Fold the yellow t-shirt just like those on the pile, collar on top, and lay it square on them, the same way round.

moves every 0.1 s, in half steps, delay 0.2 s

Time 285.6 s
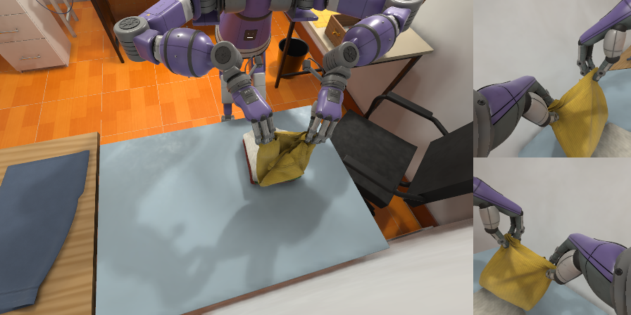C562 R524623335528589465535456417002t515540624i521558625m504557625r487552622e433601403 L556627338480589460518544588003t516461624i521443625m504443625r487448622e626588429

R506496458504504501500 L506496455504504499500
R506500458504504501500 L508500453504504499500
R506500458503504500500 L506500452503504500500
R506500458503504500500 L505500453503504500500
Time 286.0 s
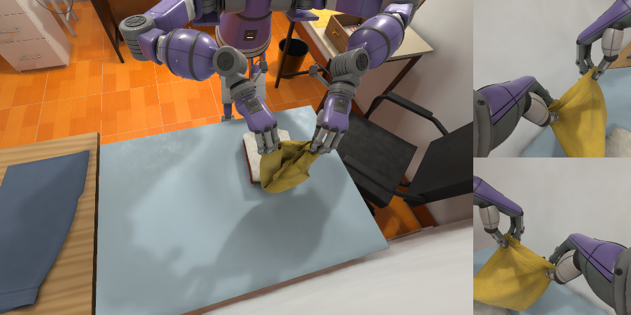C562 R525622326526591467534460415002t515540624i522558625m504557625r487552622e439598400 L557626328480591464520540589003t516461624i521443625m504443625r487448622e621584424

R505500459503504503500 L505502456503504500500e466492474
R505502462503504503500 L505502459501504499500
R505506468501504501500 L506504463501502499500
R505520473500504500500 L505520470501502499500
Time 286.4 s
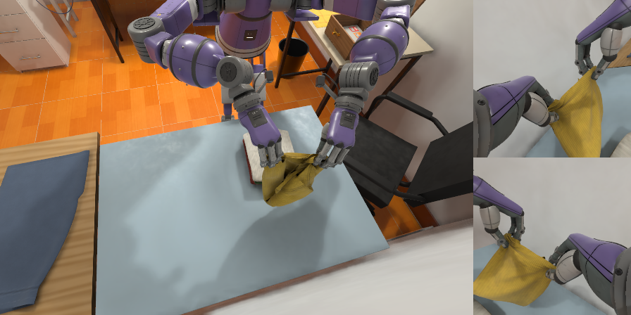C562 R527622317524592469532462413002t515540624i522558625m504557625r487552622e446597397 L558626318479592466523538589003t516461624i521443625m504443625r487448622e614583419

R503530475 L503532475500502500500
R502534482500502500500 L503534480500502500500
R500526489e504506499 L503526486
R501514496 L501514493
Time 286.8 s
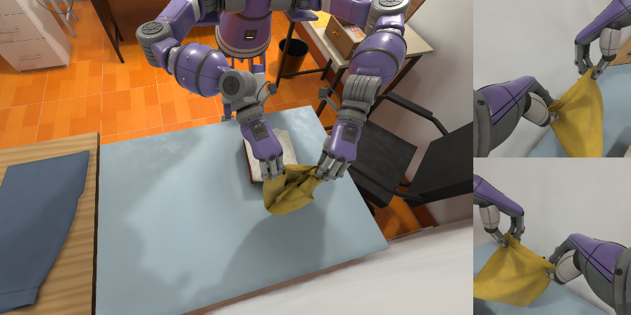C562 R527628312523592469530463412002t515540624i522558625m504557625r487552622e450600396 L559631313479592467525537589003t516461624i521443625m504443625r487448622e610588416

hold
hold
hold
hold
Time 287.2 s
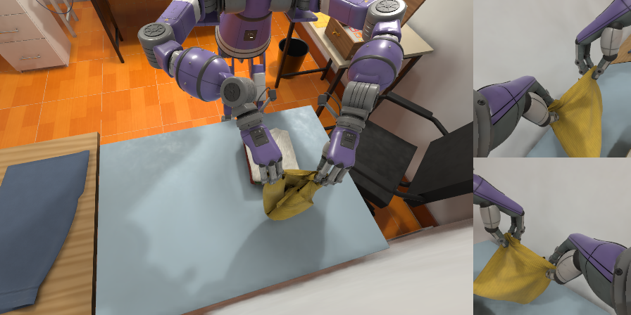C562 R528630311523592469530463412002t515540624i522558625m504557625r487552622e450600395 L559633312479592467525537589003t516461624i521443625m504443625r487448622e610590415

hold
hold
hold
hold
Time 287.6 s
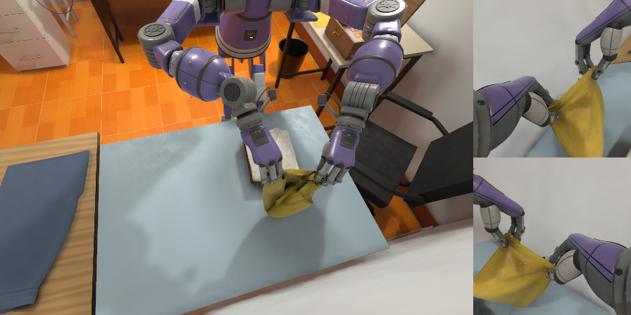C562 R528630311523592469530463412002t515540624i522558625m504557625r487552622e450600395 L559633312479592467525537589003t516461624i521443625m504443625r487448622e610590415

hold
hold
hold
hold
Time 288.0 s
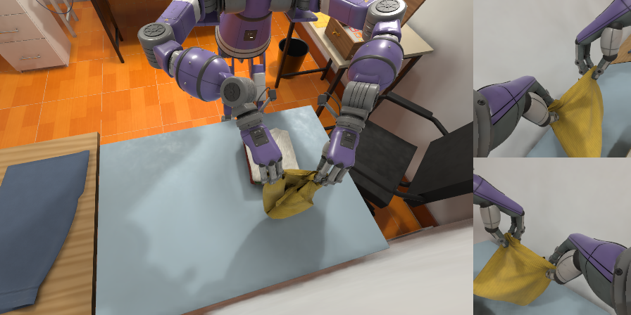C562 R527630311523592469530463412002t515540624i522558625m504557625r487552622e450600395 L559633312479592467525537589003t516461624i521443625m504443625r487448622e610590415

hold
hold
hold
hold
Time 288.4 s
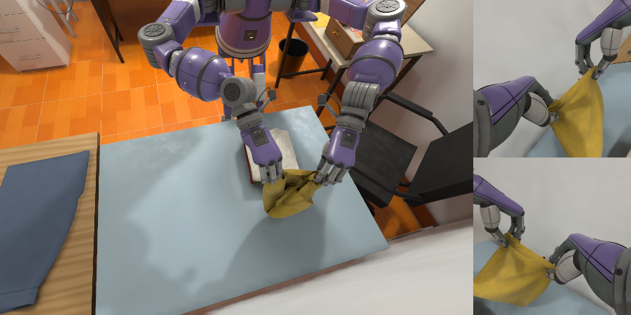C562 R527630311523592469530463412002t515540624i522558625m504557625r487552622e450600395 L559633312479592467525537589003t516461624i521443625m504443625r487448622e610590415

hold
R496506507 L496506507
R491512514 L491512514
R487516521 L487516521e508492506
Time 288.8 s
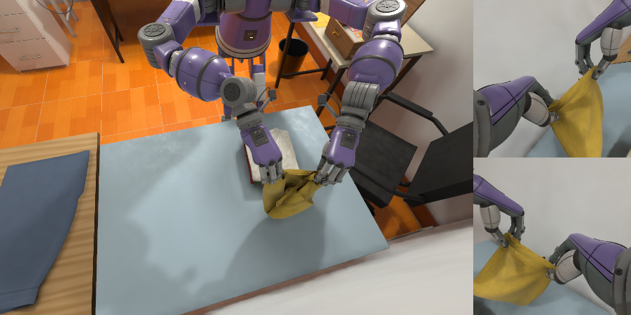C562 R527630312523592469530463412002t515540624i522558625m504557625r487552622e450600396 L559634312479592467525537589003t516461624i521443625m504443625r487448622e610590415

R487516527 L487518527e513494507
R488512531 L490512532e520500512
R488506534499498499500 L491508537499498501500e527504516
R493496532497496497500 L493496538496496501500e528502517
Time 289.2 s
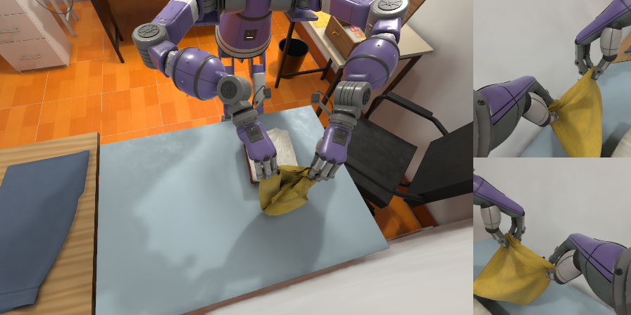C562 R524633317523592469530463412002t515540624i522558625m504557625r487552622e444602398 L556637318479592467525537589003t516461624i521443625m504443625r487448622e613589417

R493494532497494500500 L493494541497494500500
R494494534497494500500 L493494541497494500500t500494498m500502499
R493496535496494499500 L494496540496494501500i500505498
R494498537496494499500 L494496540496496501500
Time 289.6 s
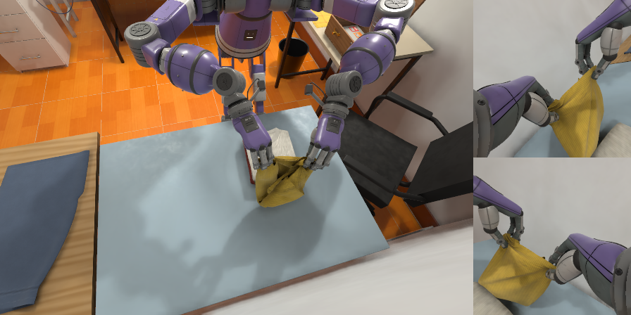C562 R523632325525591467533460414002t515540624i522558625m504557625r487552622e438603401 L555636327480591464521540589003t516461624i521443625m504443625r487448622e619590421

R493500538496496499500 L494498542496496501500t500495499i500504499
R494500540497496497500 L495498541496496501500
R495502541497496497500 L495502541496496501500
R494502540494496497500 L495500541496496501500t500495498
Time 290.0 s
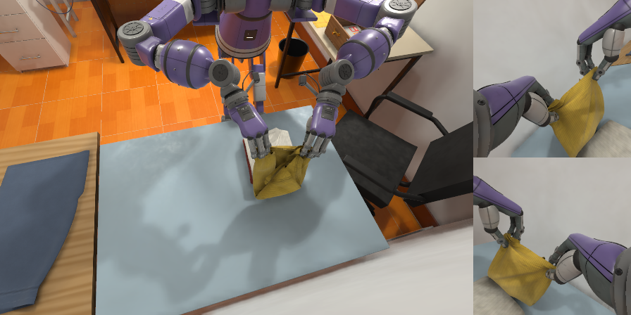C562 R522632333528589465535457417002t515540624i522558625m504557625r487552622e432605404 L553636335480589460518543588003t516461624i521443626m504443625r487448622e624594425

R494502540494496497500 L497500540494496500500r500501500e515506516
R497502540496496499500 L495502538494498500500
R497504540496498499500 L495506538494500503500
R497512540496500499500 L498512535494500503500
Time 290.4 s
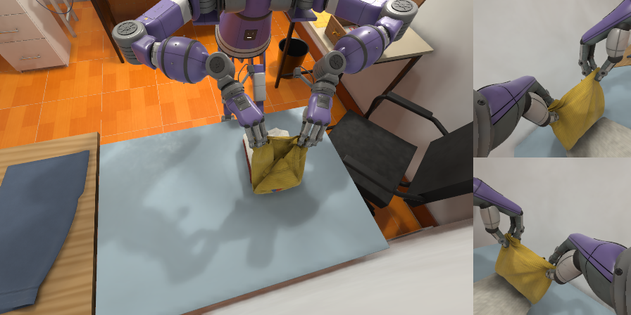C562 R521632341531587462536453420002t515540624i522558625m504557625r487552622e427607408 L552636344481588456515547587003t516461624i521443626m504443625r487449622e628596429

R497516540494500497500e481512515 L498514535494500500500
R497518537494500497500 L497514534494500500500
R497518534496500499500 L497516531496500501500
R498520533496500499500 L500518531496500501500e511516514
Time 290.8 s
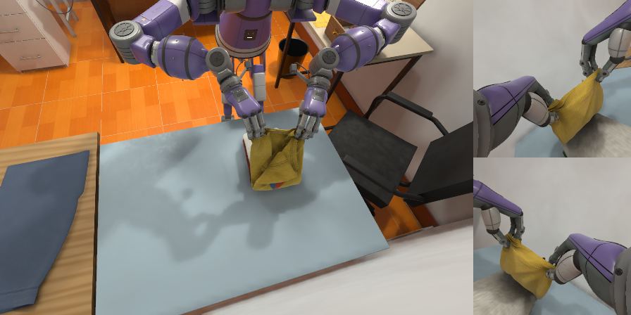C562 R520635349532585459535449422002t515540624i522558625m504557625r487552622e423610411 L552638351480585452515551585003t516461624i521443626m504443625r487449622e631601432

R498524533 L500522531496500501500e510512513
R498526533497500497500 L498524530496500501500
R498526530496498499500 L498524527
R498524524496498499500 L498522521497500500500
